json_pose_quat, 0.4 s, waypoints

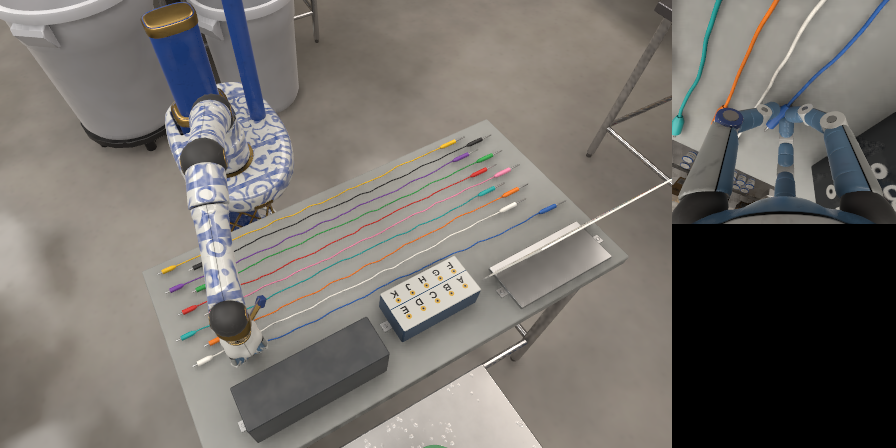R 618 -167 897, -11 0 -99, 99 11 -11, 5, tips 0 -14 145, 6 7 143, -6 7 143. Base. Camera 1084 -131 2007, -51 24 -83, 47 88 -4
{"arm": {"position": [0.618, -0.167, 0.897], "rotation": [0.042, -0.667, -0.743, 0.035], "gripper": 0.005, "thumb": [0.000, -0.014, 0.145], "index": [0.006, 0.007, 0.143], "middle": [-0.006, 0.007, 0.143]}, "base": [0.000, 0.000, 0.000]}

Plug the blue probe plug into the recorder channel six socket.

{"arm": {"position": [0.620, -0.151, 0.925], "rotation": [0.014, -0.541, -0.840, 0.030], "gripper": 0.013, "thumb": [0.000, 0.011, 0.130], "index": [-0.011, -0.012, 0.127], "middle": [0.011, -0.012, 0.127]}}
